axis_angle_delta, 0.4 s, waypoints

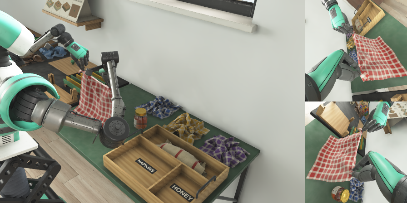R 469 -100 252, 29 -7 -95, 21 98 0, 0, tips 14 39 125, 16 53 126, 7 45 63, -10 43 56, -22 42 51. L 467 127 266, 28 7 -96, -21 98 0, 0, tips 15 -36 125, 18 -50 125, 6 -45 63, -10 -43 56, -22 -42 51. Base. Camera -244 -1051 888, 62 58 -52, 70 -71 5

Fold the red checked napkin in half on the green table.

right position: 2.6 0.0 -2.0; rotation: -0.19 -0.85 -0.49 1.9; thumb: 0.3 1.9 -0.7; index: 0.4 -2.0 -0.8; middle: 0.0 0.0 0.0; ring: 0.0 0.0 0.0; little: 0.1 0.0 0.0
left position: 2.6 0.0 -2.2; rotation: 0.05 -0.88 0.48 1.8; thumb: 0.1 -2.1 -0.8; index: 0.2 1.8 -0.8; middle: 0.0 0.0 0.0; ring: -0.1 0.1 0.0; little: 0.1 0.1 0.0
base: -0.1 0.0 0.0
